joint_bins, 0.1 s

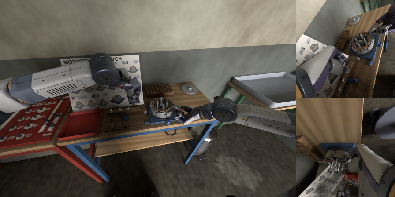R joints 80 85 -94 131 -96 29 4, 485 -213 907, 71 70 -3, -10 6 -99, 0, tips 16 39 125, 16 52 126, 6 45 63, -10 43 56, -22 41 51. L joints 96 29 -82 109 75 -69 42, 510 -17 977, 0 -1 -100, -74 67 0, 2, tips 15 -34 125, 16 -59 126, 7 -44 74, -10 -40 66, -22 -39 60. Torso joints 586. Base. Camera 133 -15 1307, 75 -13 -65, -18 -98 0

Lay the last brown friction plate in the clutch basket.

128 128 128 128 128 128 128 0 128 127 128 128 129 128 128 128 128 128 128 128 128 128 128 128 128 128 128 128 128 128 5 128 128 128 128 128 128 128 128 128 128 128 128 128 128 128 128 128 128 128
